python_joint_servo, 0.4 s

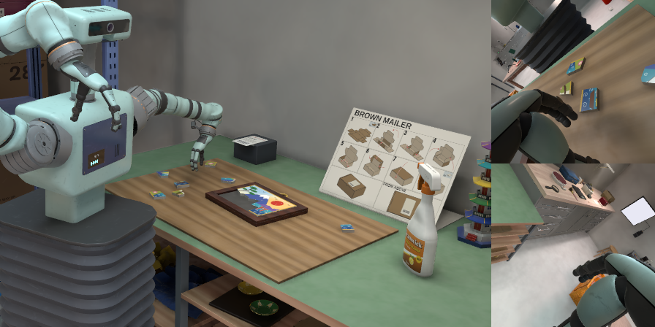R joints 28 134 3 96 155 -90 42, 362 -391 536, 0 0 -100, 100 0 0, 81, tips 13 -10 103, 18 89 104, 3 90 105. L joints -46 68 32 51 160 -132 -101, -16 677 69, 0 0 -100, -12 99 0, 55, tips 13 -6 105, 18 -73 105, 3 -73 105. Torso joints 315. Base. Camera 1137 -1366 874, -40 86 -32, 90 44 5
right.servo_j([0.486, 2.332, 0.060, 1.679, 2.697, -1.565, 0.730])
right.gripper.move(0.081)
right.move_thumb(0.013, -0.010, 0.103)
right.move_index(0.018, 0.089, 0.104)
right.move_middle(0.003, 0.090, 0.105)
left.servo_j([-0.810, 1.194, 0.565, 0.898, 2.787, -2.303, -1.760])
left.gripper.move(0.055)
left.move_thumb(0.013, -0.006, 0.105)
left.move_index(0.018, -0.073, 0.105)
left.move_middle(0.003, -0.073, 0.105)
torso.move(0.315)
base.move(0.000, 0.000, 0.000)

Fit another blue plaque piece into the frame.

right.servo_j([0.486, 2.331, 0.059, 1.680, 2.696, -1.564, 0.730])
left.servo_j([-0.920, 0.973, 0.814, 0.871, 2.721, -2.349, -1.654])
